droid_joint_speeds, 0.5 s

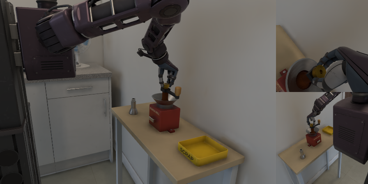R joints 115 42 -127 125 54 -53 84, 477 -99 191, -1 -1 -100, 97 24 -1, 24, tips 13 21 104, 21 58 105, 5 57 105, -8 34 48, -18 35 43. Torso joints 703. Base. Camera 42 -771 386, 40 87 -28, 91 -41 1

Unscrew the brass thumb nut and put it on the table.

[-0.11, 0.18, 0.08, -0.41, 1.49, 0.62, -2.71, 0.89, 0.000, 0.000, 0.000, 0.000, 0.000, 0.000, 0.000, 0.000, 0.000, 0.000, 0.000, 0.000, 0.000, 0.000, 0.000, 0.001, 0.000, 0.000, 0.000]
